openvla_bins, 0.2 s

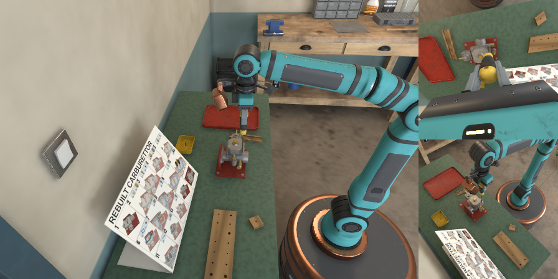R 128 -79 956, 4 74 67, -6 67 -74, 31. Camera 871, -4 -75 -66

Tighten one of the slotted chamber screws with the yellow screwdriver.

128 130 129 127 108 111 50
